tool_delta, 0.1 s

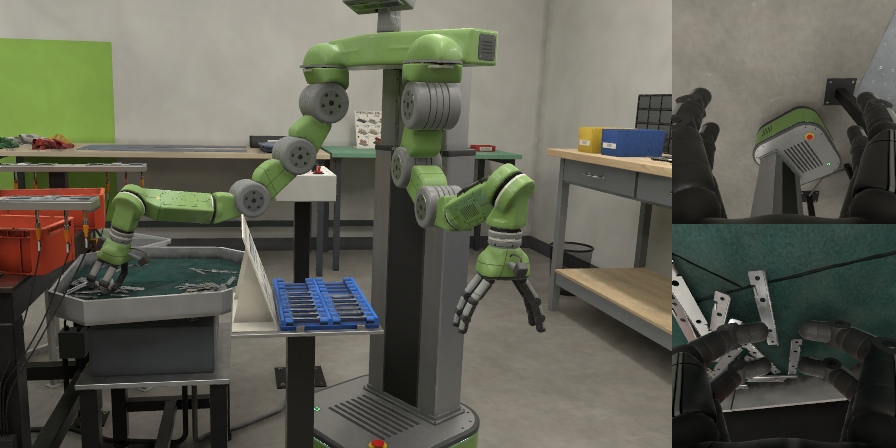R -597 498 1636, -34 94 4, -12 0 -99, 24, tips 18 -20 131, 18 20 131, -18 20 130, -18 -20 131. L 314 400 1163, 0 100 0, -99 0 -10, 126, tips 18 74 147, 18 -74 147, -18 -74 147, -18 74 147. Base. Camera 514, 0 18 98, 100 -2 0

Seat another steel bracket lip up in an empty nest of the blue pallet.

R499488491500500500501t500499500i500500500m500500500r500500500 L500500500500500500500 B500500500
